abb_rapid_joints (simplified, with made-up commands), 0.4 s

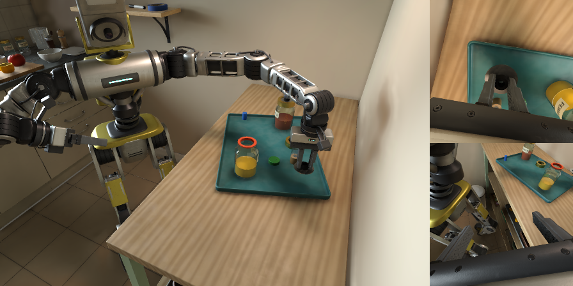R joints 20 64 -9 136 -55 79 -67, 252 -134 194, -21 80 -56, 86 42 28, 110. L joints 96 48 -102 55 -83 86 -33, 551 423 96, 1 1 -100, -63 -78 -1, 22. Torso joints 389. Base. Camera 972 -101 616, -73 37 -58, 47 88 -2
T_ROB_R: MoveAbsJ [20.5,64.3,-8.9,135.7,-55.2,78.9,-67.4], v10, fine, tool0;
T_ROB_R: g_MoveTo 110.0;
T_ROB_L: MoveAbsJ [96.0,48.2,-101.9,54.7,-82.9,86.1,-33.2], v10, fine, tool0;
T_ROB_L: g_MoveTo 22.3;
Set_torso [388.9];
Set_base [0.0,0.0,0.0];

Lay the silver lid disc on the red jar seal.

T_ROB_R: MoveAbsJ [31.1,46.2,-29.8,131.3,-74.9,68.5,-52.5], v300, fine, tool0;
T_ROB_L: MoveAbsJ [105.1,56.1,-102.0,75.4,-82.2,92.8,-3.2], v300, fine, tool0;
T_ROB_L: g_MoveTo 13.7;
Set_base [-0.1,0.0,0.0];
